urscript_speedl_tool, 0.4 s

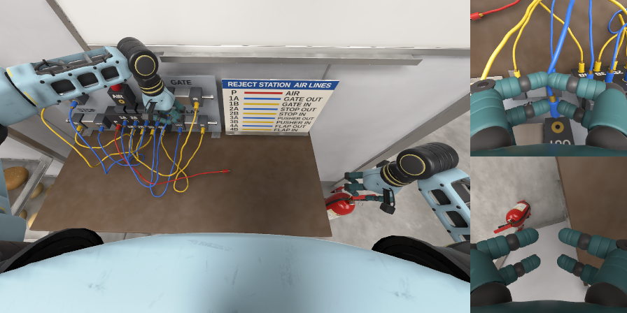R 391 543 162, 0 100 0, -95 0 31, 20, tips 19 -18 109, 19 18 109, -19 18 109, -19 -18 109. L -220 467 387, 0 100 2, -99 0 12, 0, tips 19 5 107, 19 -6 109, -19 -5 108, -19 17 105. Base. Head 1 62. Camera 674, 0 88 47, 100 0 0

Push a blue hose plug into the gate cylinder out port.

speedl(in_tool([0.000, 0.000, 0.000, 0.00, 0.00, 0.00]), a=5) # right
rq_move(208) # right
set_thumb([0.000, 0.000, 0.000]) # right
set_index([0.000, 0.000, 0.000]) # right
set_middle([0.000, 0.000, 0.000]) # right
set_ring([0.000, 0.000, 0.000]) # right
speedl(in_tool([-0.026, 0.008, -0.009, 0.00, 0.00, 0.11]), a=5) # left
rq_move(255) # left
set_thumb([0.000, 0.000, 0.000]) # left
set_index([0.000, 0.000, 0.000]) # left
set_middle([0.000, 0.000, 0.000]) # left
set_ring([0.000, 0.000, 0.000]) # left
set_base([0.000, 0.000, 0.000])
set_head([0.00, 0.00])
